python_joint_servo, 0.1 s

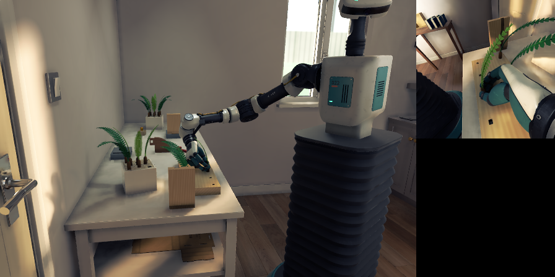R joints 10 57 69 110 -88 -35, 356 -431 817, -36 60 -71, 87 49 -2, 7, tips 15 36 124, 24 58 125, 6 59 125, -10 40 60, -21 40 54. Torso joints 330. Base. Camera 1123 493 1269, -62 -74 -26, -77 64 1
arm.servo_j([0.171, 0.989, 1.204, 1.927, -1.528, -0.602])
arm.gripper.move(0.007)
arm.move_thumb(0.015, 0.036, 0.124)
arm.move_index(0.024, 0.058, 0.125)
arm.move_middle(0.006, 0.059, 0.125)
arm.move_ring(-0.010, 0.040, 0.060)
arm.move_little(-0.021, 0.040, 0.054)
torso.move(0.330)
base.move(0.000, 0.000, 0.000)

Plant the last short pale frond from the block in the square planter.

arm.servo_j([0.170, 0.991, 1.207, 1.929, -1.528, -0.600])
arm.gripper.move(0.000)
arm.move_thumb(0.016, 0.050, 0.119)
arm.move_index(0.023, 0.051, 0.123)
arm.move_middle(0.006, 0.051, 0.122)
arm.move_ring(-0.010, 0.041, 0.058)
arm.move_little(-0.021, 0.040, 0.052)
